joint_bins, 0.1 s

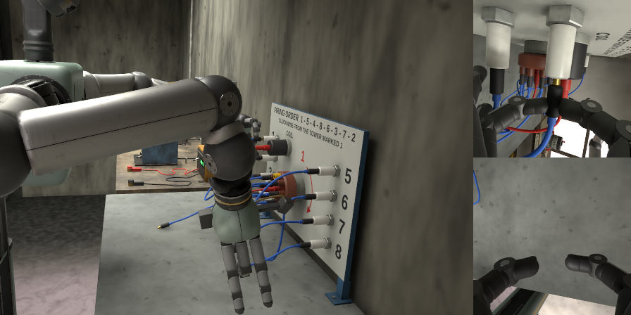R joints 112 91 -100 112 -81 18 -154, 439 -427 258, 21 34 -92, 1 -94 -35, 25, tips 0 -22 128, 23 103 129, 0 20 131, -23 101 130. L joints 95 56 -108 64 -15 63 -114, 701 291 332, 27 -90 -34, 4 -34 94, 8, tips 0 15 129, 23 -75 146, 0 -11 131, -23 -75 146. Torso joints 821. Base. Camera 244 -1051 602, 27 93 -23, 96 -26 6

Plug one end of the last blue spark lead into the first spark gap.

128 128 128 128 128 128 128 51 128 128 128 128 128 128 128 128 128 128 128 128 128 128 128 128 128 128 128 0 128 126 127 128 127 127 128 130 126 128 127 128 128 128 128 128
